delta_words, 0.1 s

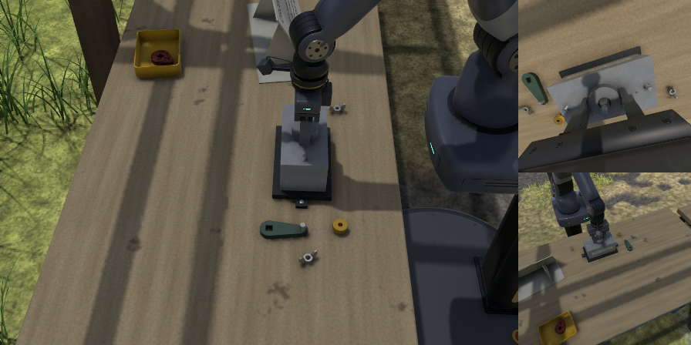R 82 855 871, -1 100 0, 6 0 100, 52. Base. Camera 958, -1 75 66, 100 1 0

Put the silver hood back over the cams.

R up 1 close 10 B500500500
